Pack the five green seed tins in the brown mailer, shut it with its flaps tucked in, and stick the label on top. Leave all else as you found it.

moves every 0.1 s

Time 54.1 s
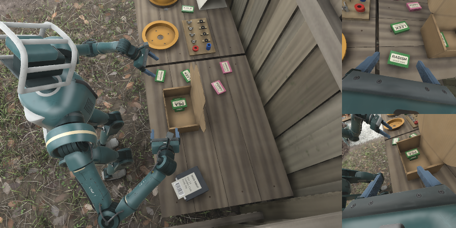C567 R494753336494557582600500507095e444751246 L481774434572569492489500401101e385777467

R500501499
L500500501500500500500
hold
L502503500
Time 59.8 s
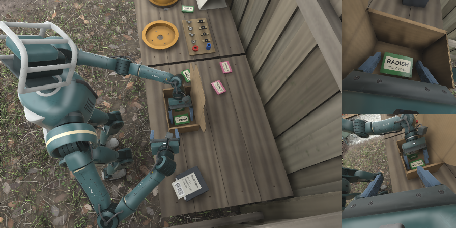C567 R494753335494557582600500507095e444751246 L516787360512569429401500483095e439757425

L496456513e503491515
L493455519e503490519
L490463529500501501500e498493524
L486475539e493498530
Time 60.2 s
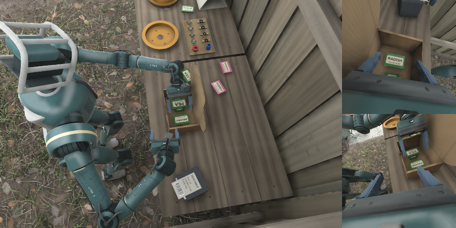C567 R494753335494557582600500507095e444751246 L513769369512569429401500483095e439754433

L484484545501500501500e489502531
L484491548502500501500e487503530
L485496549502500502500
L487498550502498503500
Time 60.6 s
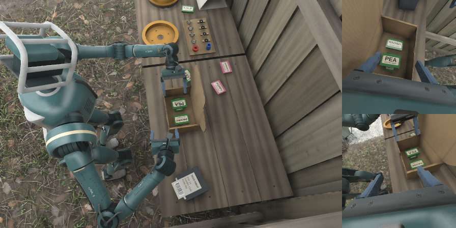C567 R494753335494557582600500507095e444751246 L506764390511571431402499483095e433755447

L490501551502495504500
L495503551501493504500
L504507550500490504500
L513510549498487503500
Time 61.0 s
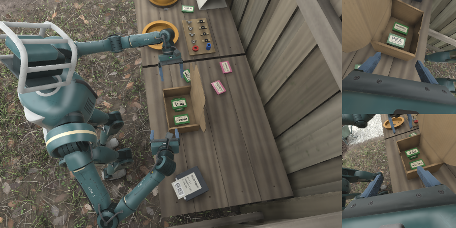C567 R494753335494557582600500507095e444751246 L504766413515573434404494472095e427754458

L523512544496485501500
L531514539494485498500e502499499
L538516533494489492500
L539517526495492487500
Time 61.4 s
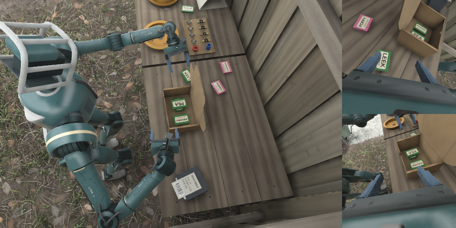C567 R494753335494557582600500507095e444751246 L517772431531567432412494454095e428752459

L525510515497496490500
hold
hold
hold
